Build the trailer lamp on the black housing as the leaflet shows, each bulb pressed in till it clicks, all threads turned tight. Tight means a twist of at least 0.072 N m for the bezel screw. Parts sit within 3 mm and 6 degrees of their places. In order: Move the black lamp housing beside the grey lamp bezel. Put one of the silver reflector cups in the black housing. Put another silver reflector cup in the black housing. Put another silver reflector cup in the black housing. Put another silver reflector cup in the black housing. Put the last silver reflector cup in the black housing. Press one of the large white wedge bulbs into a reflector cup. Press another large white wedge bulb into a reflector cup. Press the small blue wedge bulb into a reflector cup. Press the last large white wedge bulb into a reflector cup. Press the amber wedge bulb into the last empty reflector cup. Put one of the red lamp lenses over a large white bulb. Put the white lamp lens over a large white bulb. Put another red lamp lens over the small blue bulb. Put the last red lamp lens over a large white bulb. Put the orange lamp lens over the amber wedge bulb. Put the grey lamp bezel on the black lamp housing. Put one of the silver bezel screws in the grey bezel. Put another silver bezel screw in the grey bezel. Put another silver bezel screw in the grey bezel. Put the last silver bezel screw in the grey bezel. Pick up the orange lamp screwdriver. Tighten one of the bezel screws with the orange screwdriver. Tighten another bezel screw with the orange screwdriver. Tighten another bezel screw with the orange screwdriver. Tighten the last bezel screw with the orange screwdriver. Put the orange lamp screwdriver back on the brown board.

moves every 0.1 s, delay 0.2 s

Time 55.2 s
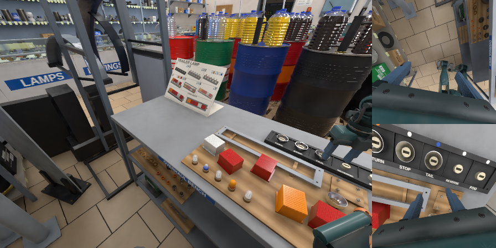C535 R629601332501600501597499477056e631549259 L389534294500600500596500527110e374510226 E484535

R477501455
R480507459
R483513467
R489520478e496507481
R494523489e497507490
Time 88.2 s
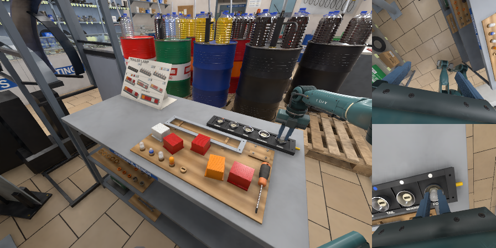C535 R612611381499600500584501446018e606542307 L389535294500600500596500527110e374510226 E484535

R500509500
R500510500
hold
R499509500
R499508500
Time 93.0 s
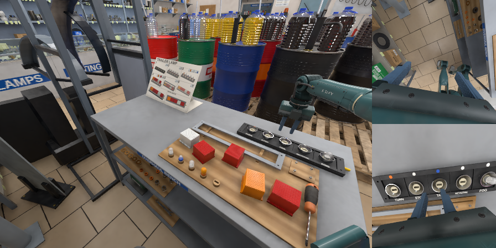C535 R612601381499600500584501446032e607538307 L389535294500600500596500527110e373510226 E484535

B535524532
B528520526
B515511514
hold
hold
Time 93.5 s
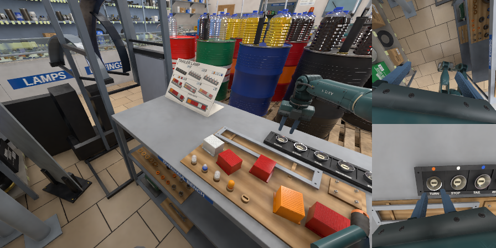C535 R612600381500600500584500446032e607538306 L389536294500600500596500527110e374510225 E484535

hold
hold
hold
hold
hold
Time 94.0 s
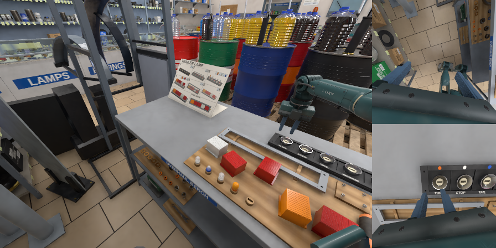C535 R612600381499600500584500446032e607538306 L389535294500600500596500527110e374510226 E484535

E488503
E463509
E433515
E415518
E418517
E443512
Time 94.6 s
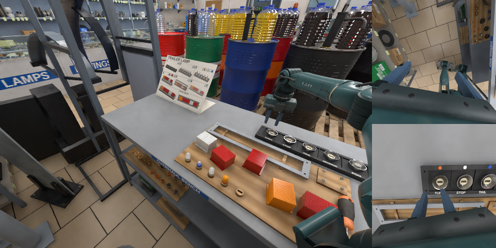C537 R585600398499600500592500461032e593537324 L379535274500600500590500543110e376509205 E474537

hold
hold
hold
hold
hold
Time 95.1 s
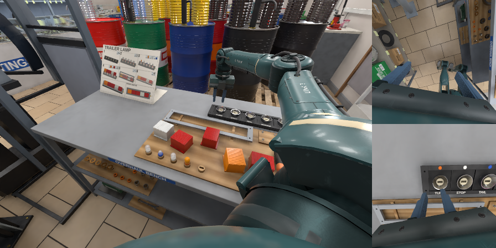C540 R541599414500600500599500485032e567536344 L372534244500600500577500564110e386508175 E460540

hold
R496500493
R490500485500501500500
R482500473500502500500
R475500463500503500500
R471500456500504500500
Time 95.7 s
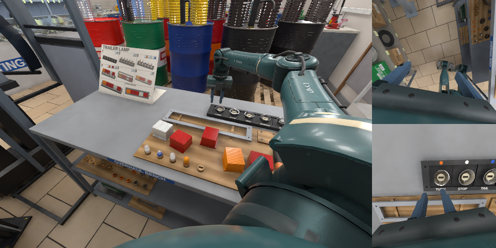C540 R536599407500600500599500484032e572536342 L372534243500600500577500564110e386508175 E460540

R469499454500504500500
R468500453500503500500
R468500453500503501500
R468500452499504501500
R469500453499504500500e498497501
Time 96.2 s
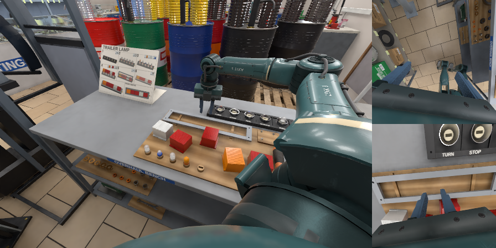C540 R519599380500600501597501477032e580536338 L372534243500600500577500564110e386508175 E460540

R468500453499504500500e492495504
R467500452500504500500e488494506
R468500452500503500500
R468500453499503501500
R469501453499503501500
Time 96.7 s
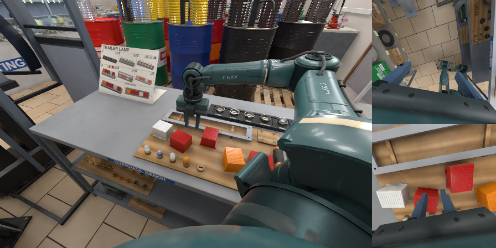C540 R502598355500600501596500470032e576534340 L372534243500600500577500564110e386508175 E460540

R470502455499503500500
R475505462499503500500e473494509
R481508472e477497507
R489508484500501500500
R496507494
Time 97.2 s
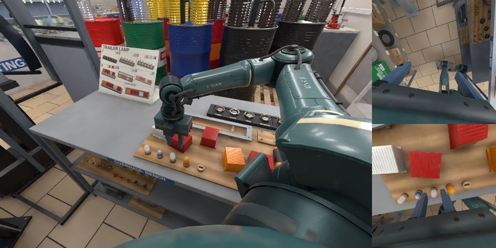C540 R489601335500600500594500466032e563532345 L372534243500600500577500564110e386508175 E460540

R500504499
hold
R500500500
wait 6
R501500500
hold
hold
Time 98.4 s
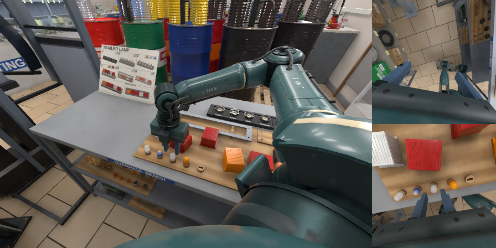C540 R488603334500600500594500466032e561533345 L372534243500600500577500564110e386508175 E460540

hold
R500502500
R500505500
R500510500
R500514500500501501500
R500516500
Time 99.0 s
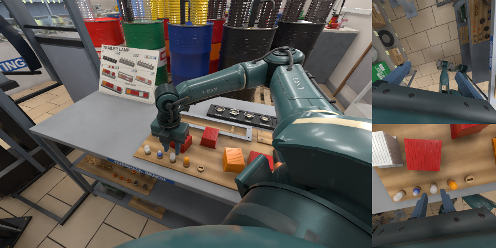C540 R489604334500600500594500466032e561534345 L372534243500600500577500564110e386508175 E460540

R501516500500500500500
R500512500
R500506500
R500502500
hold
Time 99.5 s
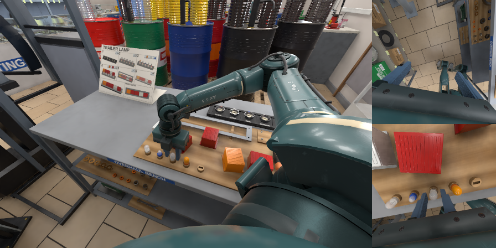C540 R489611334500600500594500465032e560537346 L372534243500600500577500564110e386508175 E460540

hold
R500500500500500500468
hold
hold
hold
hold
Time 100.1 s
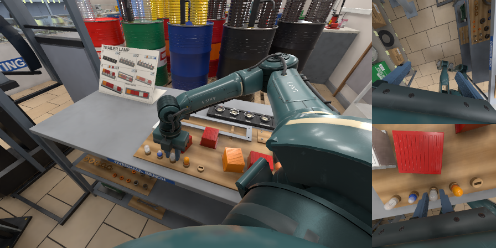C540 R489612334500600500594500465019e560537346 L372534243500600500577500564110e386508175 E460540

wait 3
R500496500
R500490500
R501478501
R503469502
R512468506
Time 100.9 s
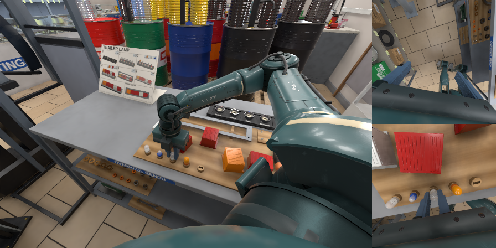C540 R489607334500600500594500465018e561535345 L372534243500600500577500564110e386508175 E460540

R522473512e527491490
R535484519
R544494523
R549499526
R549500527500501499500
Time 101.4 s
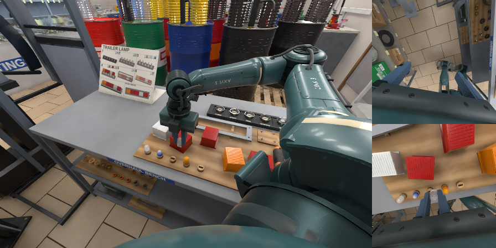C540 R500595341499600500594501465018e578533338 L372533243500600500577500564110e386508175 E460540

R549500527
R550500526
R550500526
R549500526
R549500526
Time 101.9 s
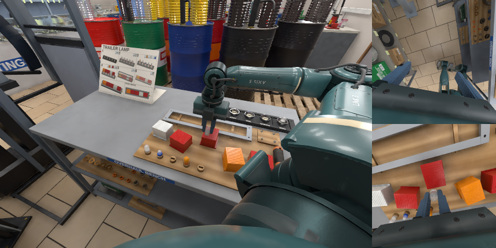C540 R529595356499600500594501465018e597540324 L372533243500600500577500564110e386508175 E460540

R549499527
R549499527e510508484
R549500526
R548500526
R549500526500500499500
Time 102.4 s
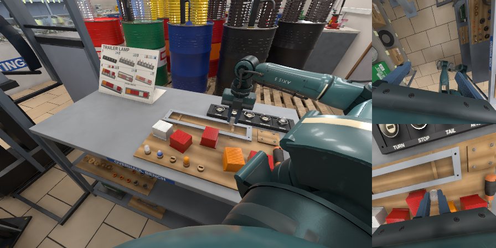C540 R553595369499600500594501465018e605544314 L372534243500600500577500564110e386508175 E460540

R549499526
R548499526
R548500526e496500506
R547500527500501499500e493499510
R544503525
